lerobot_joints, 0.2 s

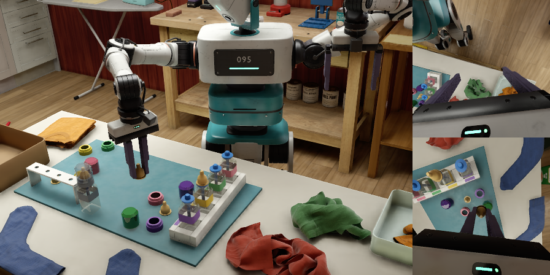R joints 111 30 -112 58 -69 91 -17, 592 -276 196, 0 0 -100, 65 -76 0, 27. L joints 6 120 28 118 -47 101 -141, 288 333 331, 0 0 -100, 0 100 0, 128. Torso joints 329. Base. Camera 1699 81 916, -87 -13 -48, -12 99 -5
{"right_j1.pos": 111.0, "right_j2.pos": 30.1, "right_j3.pos": -112.4, "right_j4.pos": 57.6, "right_j5.pos": -68.8, "right_j6.pos": 90.7, "right_j7.pos": -16.5, "right_grip.pos": 21, "left_j1.pos": 5.7, "left_j2.pos": 120.3, "left_j3.pos": 27.6, "left_j4.pos": 118.2, "left_j5.pos": -46.8, "left_j6.pos": 101.1, "left_j7.pos": -141.3, "left_grip.pos": 100, "t1.pos": 328.6, "forward.pos": 0.0, "left.pos": 0.0, "turn_left.pos": 0.0}

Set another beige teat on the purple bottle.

{"right_j1.pos": 108.8, "right_j2.pos": 23.1, "right_j3.pos": -111.3, "right_j4.pos": 53.3, "right_j5.pos": -68.0, "right_j6.pos": 89.6, "right_j7.pos": -22.6, "right_grip.pos": 19, "left_j1.pos": 5.8, "left_j2.pos": 120.3, "left_j3.pos": 27.6, "left_j4.pos": 118.2, "left_j5.pos": -46.7, "left_j6.pos": 101.1, "left_j7.pos": -141.3, "left_grip.pos": 100, "t1.pos": 328.4, "forward.pos": -0.2, "left.pos": 0.0, "turn_left.pos": 0.0}
